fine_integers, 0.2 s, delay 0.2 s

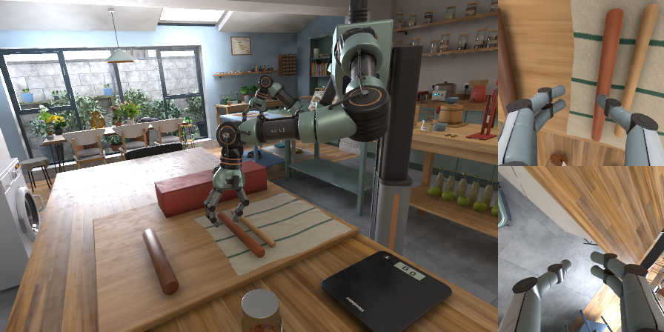R 542 -251 208, 43 0 -90, 90 0 43, 28, tips 0 -23 145, 12 22 146, -12 22 146. L 423 542 87, 14 13 -98, -70 -68 -19, 45, tips 0 32 145, 12 -31 147, -12 -30 146. Base. Camera 170 1186 463, 25 -92 -31, -97 -24 -6
54168,-25128,20826,19795,19750,4409,2763,0,-2277,14548,1151,2196,14643,-1152,2196,14643,42264,54179,8745,-27294,11527,-1089,4517,0,3172,14491,1151,-3077,14653,-1152,-3031,14632,0,0,0

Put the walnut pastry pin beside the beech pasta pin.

54210,-25110,20817,19796,19752,4406,2775,0,-2300,14554,1152,2161,14651,-1151,2161,14651,48996,60889,9351,-26231,11186,-1692,4638,0,3253,14485,1151,-3177,14645,-1151,-3057,14625,2,-6,0
